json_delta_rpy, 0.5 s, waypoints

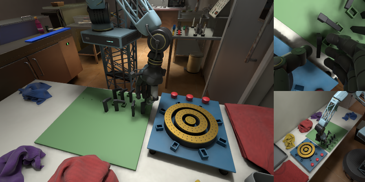R 428 536 113, 10 -14 -99, -65 -76 4, 26, tips 0 -27 175, 30 22 178, 0 22 178, -30 22 178. Camera 889 744 533, -70 -39 -60, -47 88 -3

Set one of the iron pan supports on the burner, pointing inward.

{"arm": {"position": {"x": -1.1, "y": 0.6, "z": -29.6}, "rotation": {"roll": 0.1, "pitch": 0.0, "yaw": 0.0}, "grip": 0.06, "thumb": {"thumb_x": 0.0, "thumb_y": 8.3, "thumb_z": 0.5}, "index": {"index_x": 0.0, "index_y": -9.0, "index_z": 0.2}, "middle": {"middle_x": 0.0, "middle_y": -8.9, "middle_z": 0.2}, "ring": {"ring_x": 0.0, "ring_y": -9.4, "ring_z": 0.2}}}
